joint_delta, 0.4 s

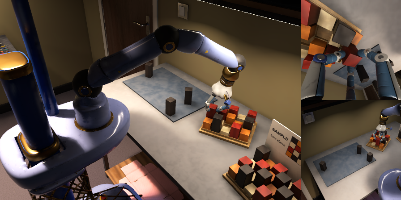R joints 36 55 15 68 -3 70 -139, 554 -213 112, -10 24 -97, -39 88 26, 37, tips 0 -24 145, 24 13 146, -24 13 146. Torso joints 566. Base. Camera -239 -808 817, 49 67 -57, 80 -60 -2

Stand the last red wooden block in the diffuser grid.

R500520498505496475497485t500501499i483498494m516497494 B500500500
